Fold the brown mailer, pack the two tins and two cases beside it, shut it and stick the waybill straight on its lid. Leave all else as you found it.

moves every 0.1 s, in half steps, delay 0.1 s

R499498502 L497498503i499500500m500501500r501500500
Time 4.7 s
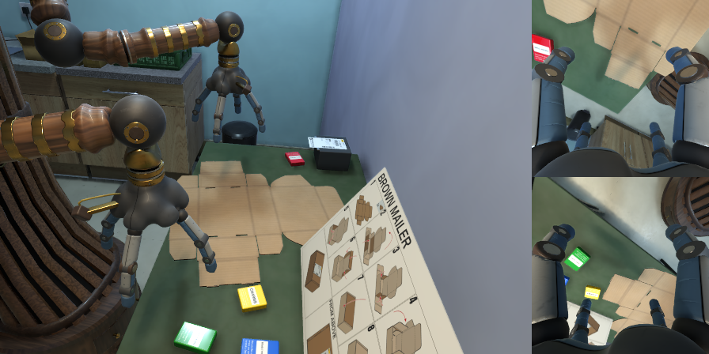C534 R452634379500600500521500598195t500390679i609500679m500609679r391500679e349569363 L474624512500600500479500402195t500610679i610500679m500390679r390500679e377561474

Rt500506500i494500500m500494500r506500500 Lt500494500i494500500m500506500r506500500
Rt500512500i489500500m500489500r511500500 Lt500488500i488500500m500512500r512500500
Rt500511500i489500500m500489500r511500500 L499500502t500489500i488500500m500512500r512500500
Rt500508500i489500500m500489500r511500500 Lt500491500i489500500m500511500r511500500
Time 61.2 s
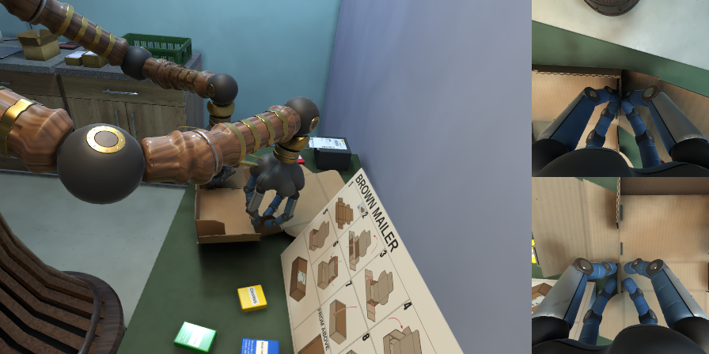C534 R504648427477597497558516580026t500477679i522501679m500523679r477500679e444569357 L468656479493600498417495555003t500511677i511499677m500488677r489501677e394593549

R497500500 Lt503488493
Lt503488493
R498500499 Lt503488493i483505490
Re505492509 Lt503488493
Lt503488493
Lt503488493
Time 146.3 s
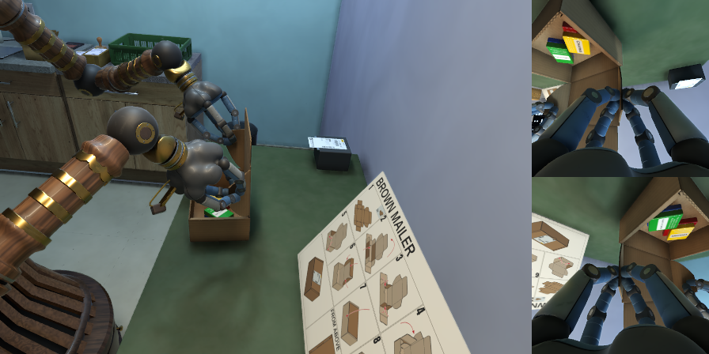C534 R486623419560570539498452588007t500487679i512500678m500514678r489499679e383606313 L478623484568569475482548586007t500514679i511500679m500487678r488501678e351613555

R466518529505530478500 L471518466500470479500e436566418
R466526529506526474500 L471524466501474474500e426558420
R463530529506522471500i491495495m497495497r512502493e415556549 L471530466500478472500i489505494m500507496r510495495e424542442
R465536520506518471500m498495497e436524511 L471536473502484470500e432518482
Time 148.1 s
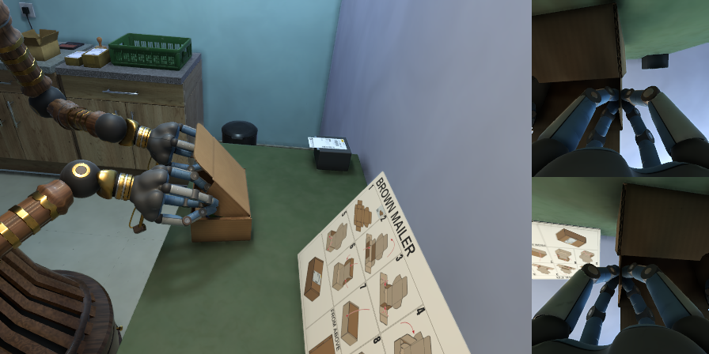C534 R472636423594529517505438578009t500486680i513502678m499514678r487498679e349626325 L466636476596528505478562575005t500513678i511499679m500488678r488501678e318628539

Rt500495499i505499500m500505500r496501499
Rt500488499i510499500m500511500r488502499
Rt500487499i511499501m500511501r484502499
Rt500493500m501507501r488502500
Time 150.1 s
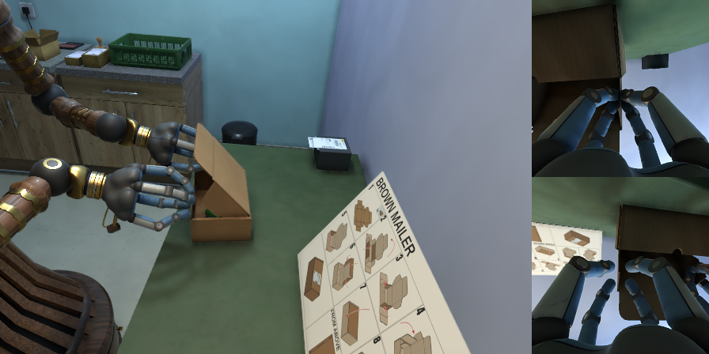C534 R457635421594530517505439579034t500473679i527500679m500527679r473500679e373607307 L466636477596528504478562575005t500512678i512498679m500487679r488501678e320627541

Re560462500
Re560462503
Re560460506
Re560460509
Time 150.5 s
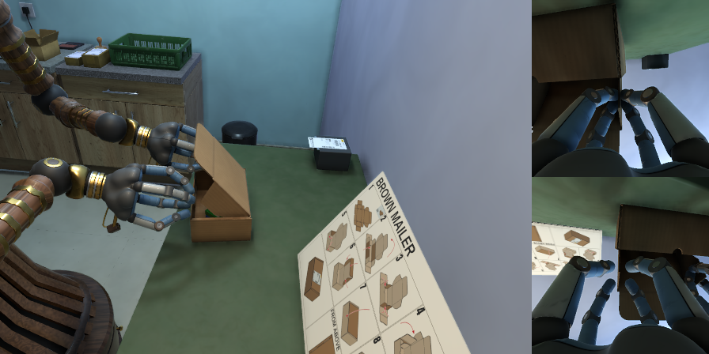C534 R457635421594530517505439579034t500473679i527500679m500527679r473500679e386599307 L466636477596528504478562575005t500512678i512498679m500487679r488500678e320627541

Re561458512
Re558458515
Re556458518
Re556456521
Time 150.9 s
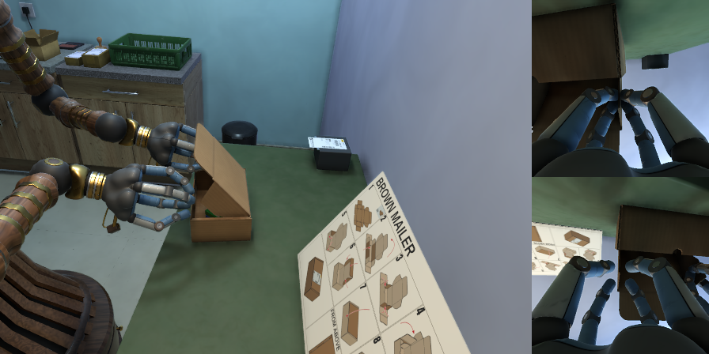C534 R457635421594530517505439579034t500473679i527500679m500527679r473500679e399589309 L466636477596528504478562575005t500512678i512498679m500487679r488500678e320627541

Re555456522
Re552458525
Re551458529
Re550456531
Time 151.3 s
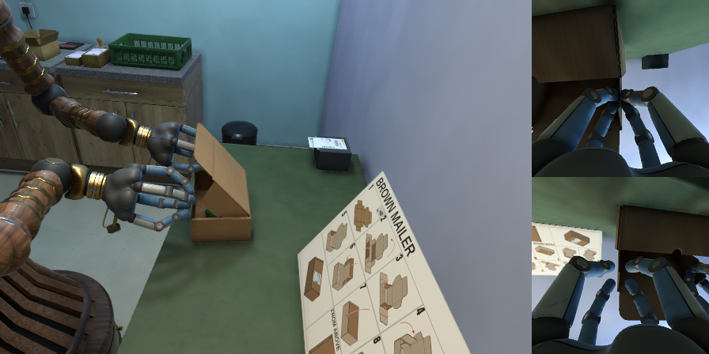C534 R457635421594530517505439579034t500473679i527500679m500527679r473500679e411580313 L466636477596528504478562575005t500511678i512498679m500487679r488500678e320627541

Re547456534
Re544458534
Re543458539
Re542458540
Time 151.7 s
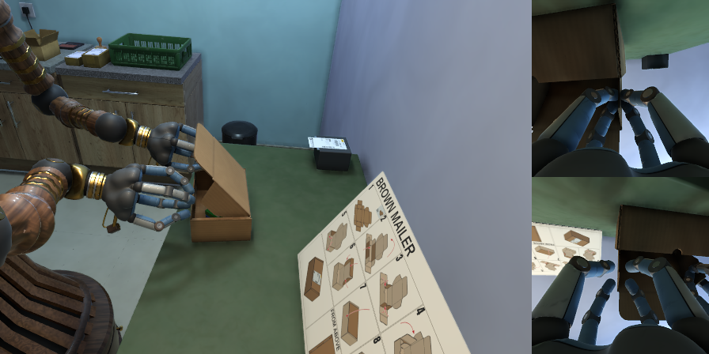C534 R457635421594529517505438579034t500473679i527500679m500527679r473500679e424568322 L466636477596528504478562575005t500511678i512498679m500487679r488500678e320627541

Re539458540
Re537460544
Re536460548
Re533460548
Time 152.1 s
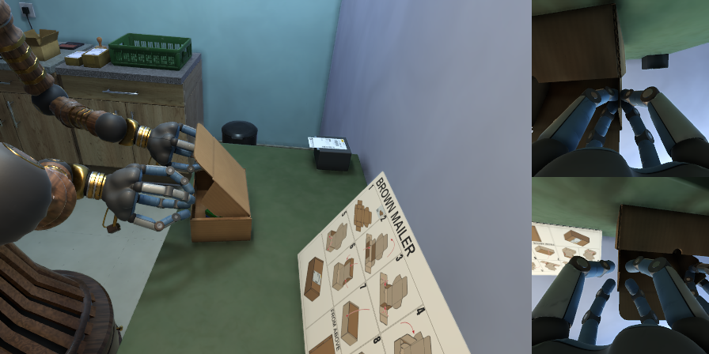C534 R457635421594529517505438579034t500473679i527500679m500527679r473500679e430561329 L466636477596528504478562575005t500511678i512498679m500487679r488500678e320627541

Re530460548
R495486503501502508500t500505500i495500500m500495500r505500500
R485462511501506524500
R478446513500506534500t500501500i498500499m500499500r501500499
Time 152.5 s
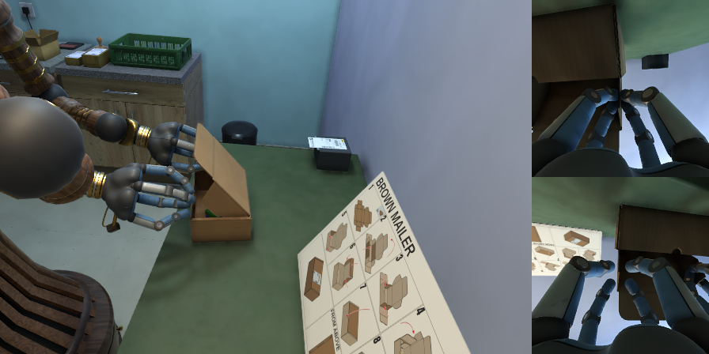C534 R457634422593532517507438579032t500474679i526500679m500526679r474500679e436552337 L466636477596528504478562575005t500511678i512498679m500487679r488500678e319627541

R477444515500504537500t500504498i493500497m500494498r506500497
R480444517499504538500t500501500i499500500m500499500r501500500
R485446518499504538500e498442480
R491448521498504537500e501440483
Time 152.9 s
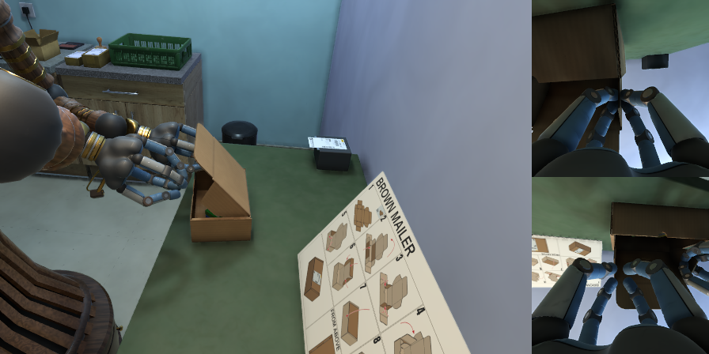C534 R452623425582556513526443578022t500479678i520500678m500521678r479500677e435542330 L466636477596528504478562575005t500511678i512498679m501487679r488500678e320627541

R496450523498502537500e499442489
R501452524498502537500e500442497
R505454525495502537500
R507456526495502537500
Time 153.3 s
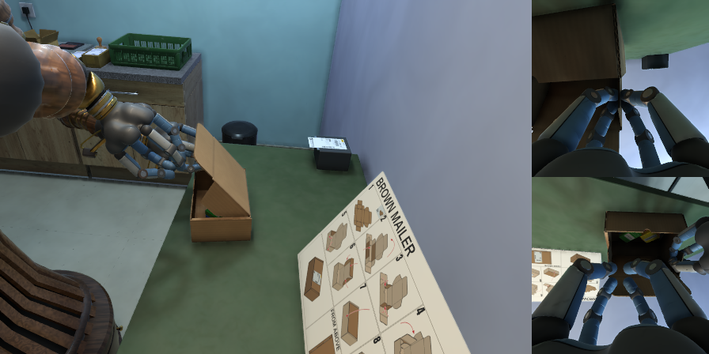C534 R450613429563577510543455578024t500478679i521500679m500522679r478500679e435529328 L466636477596528504478562575005t500511678i512498679m501487679r488500678e320627541

R508456528495502537500
R509458526495502537500
R511460527496502539500
R517468530496502539500e509484526
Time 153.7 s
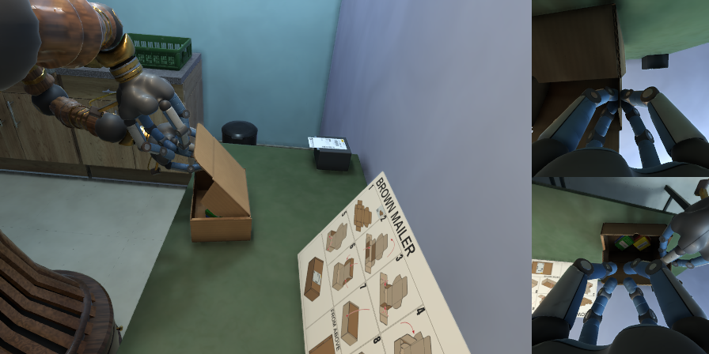C534 R452603436536593504556475579024t500478679i521500679m500522679r478500679e437519332 L466636477596528504478562575005t500511678i512498679m501487679r488500678e320627541

R524476530495500537500
R531488534495500537500
R540500536495500537500
R540510536496500536500
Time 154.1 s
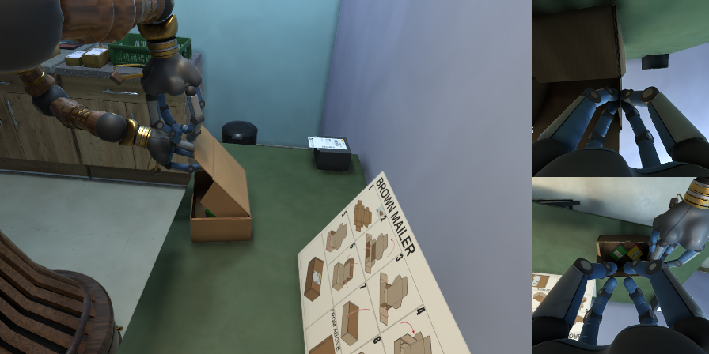C534 R457599443507600501560495580024t500478679i521500679m500522679r478500679e440520342 L466636477596528504478562575005t500511678i512498679m501487679r488500678e320628541

R533518533496500533500
R510524522496500523500
R484530507498500512500e505522519
R474524497 Lt500497498i494504497m501504499r505497498
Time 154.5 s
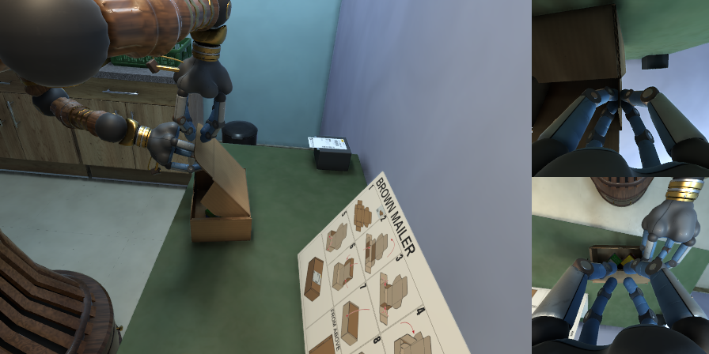C534 R462603449486599498560510579024t500478679i521500679m500522679r478500679e443526351 L466636477596529504478562575005t500511678i512498679m501487679r488500678e320628541

R484510494 Lt500501500i499500500m500501500r500501500
Li501500500m500499500r499500500
Lt500501500i501500499m500498499r498500500
Rm500498500 Lt500502499i502501499m500498499r498499499
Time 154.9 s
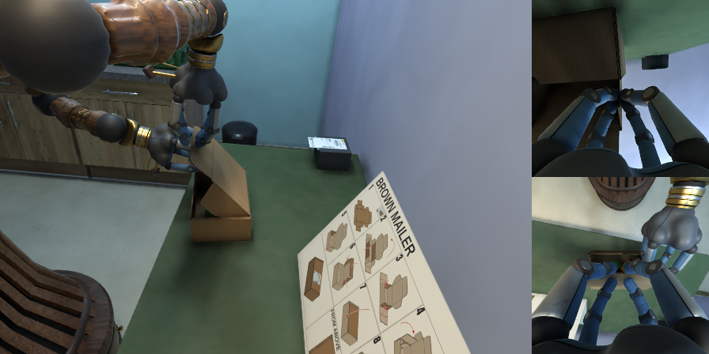C534 R458606449485599498560511579026t500478679i521500679m500523679r478500679e443527350 L465636477596529504478562575008t500513678i513497680m501486680r487501679e320628541

Lt500503500i502501500m500497500r497499500
R496500499 Lt500508500i510502499m500492500r490499500
Lt500511501i515503499m499489500r487500501
Lt500509501i512502500
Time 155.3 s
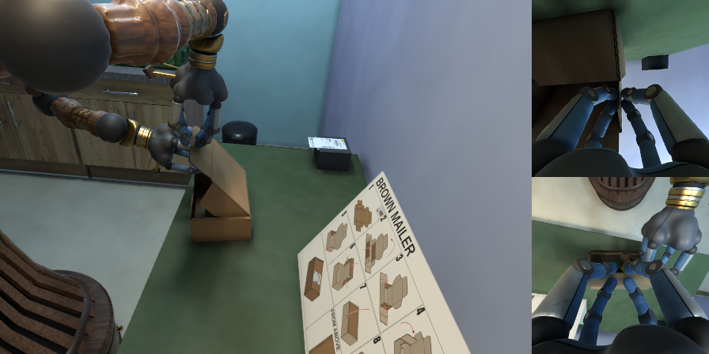C534 R458606449485599498560511579024t500478679i521500679m500521679r478500679e443527350 L466636477596529504478562576019t500519678i519498678m501480679r481500678e320628541

Li506501501
Lt500502500i501500501r498500500
hold
L483498499i500501500
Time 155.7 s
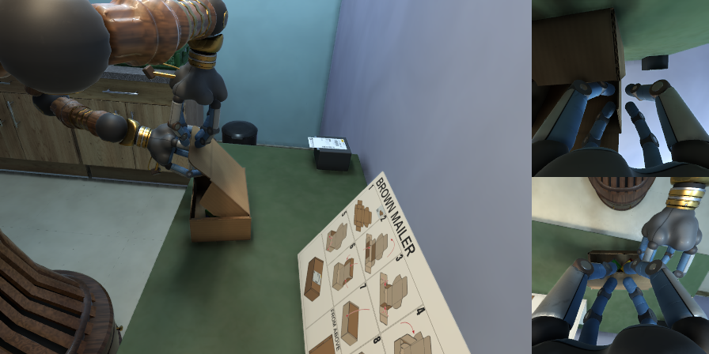C534 R458606449485599498560511579023t500478679i521500679m500521679r478500679e443527350 L466636477595529504478562576033t500526679i527500679m500473679r473500679e320627541

Rm500501500 L457494495e499478536
R494502498 L438490493e500468550
R488510498 L433488493e497472544
R488512498 L443488512e504462561
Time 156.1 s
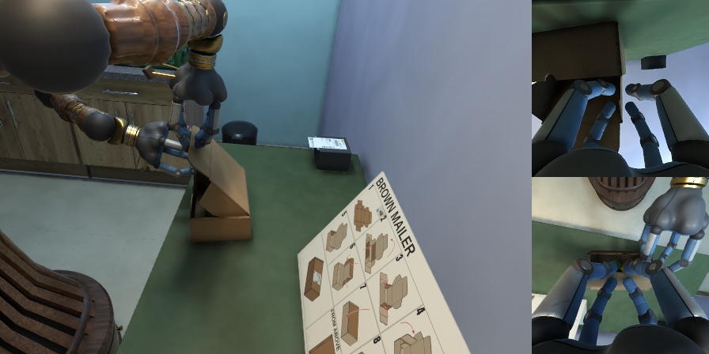C534 R458606449485599498560511579023t500478679i521500679m500521678r478500679e442527350 L456635476596529504478562576034t500526679i527500679m500473679r473500679e319623548

R493506499 L463484550e500448575
Rm501502501 L481482576502502501500
L497484581502510507500
L514486571504518511500
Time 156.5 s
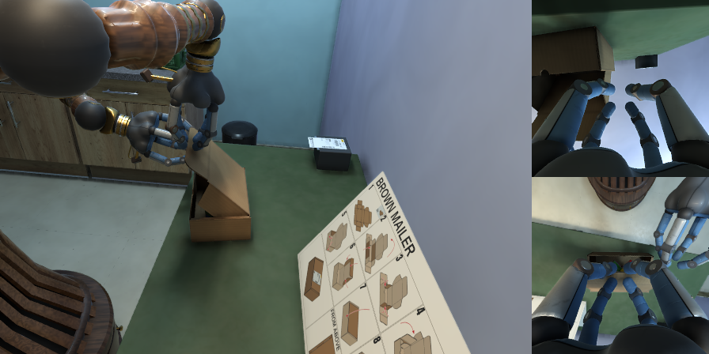C534 R457608449485599498560511579023t500478679i521500679m499521678r478500679e442528350 L449632487595530503478561576034t500526679i527500679m500473679r473500679e316613563

L528490547506526515500
L541494526507530516500
L546494517509532518500
R498500496 L545494514507532519500
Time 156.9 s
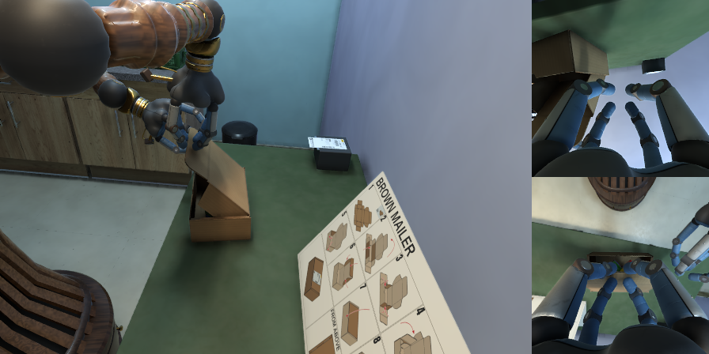C534 R457608449485599497560511579024t500478679i521500679m499521679r478500679e442528350 L457631497589543484489555583034t500526679i527501679m500473679r473500679e328586587

Rm502502501 L544494513506530518500
L542494512506530518500
L542494512507530516500
L544494510507530516500
